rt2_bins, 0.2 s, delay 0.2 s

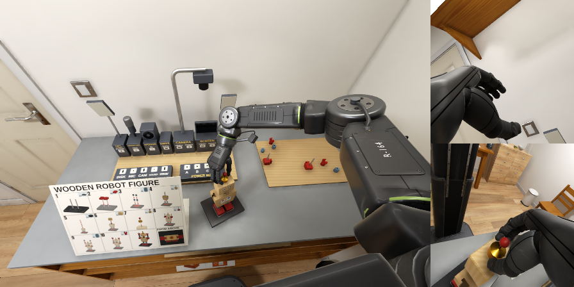R 424 -112 1087, -22 -14 -97, -57 82 1, 28, tips 13 19 104, 20 60 105, 5 60 106, -9 33 56, -18 33 49. L 461 362 1430, 78 -19 -59, -62 -13 -77, 50, tips 13 -8 104, 17 -71 106, 3 -70 105, -11 -71 102, -23 -72 92. Base. Head -12 48. Camera 130 -16 1600, 65 -14 -74, -21 -98 0

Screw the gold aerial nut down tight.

0 128 128 128 128 128 128 241 129 137 125 127 124 127 128 124 126 128 128 126 129 128 127 128 128 128 128 128 128 98 128 128 128 128 128 128 128 128 128 128 128 128 128 128 128 128 128 128 128 128
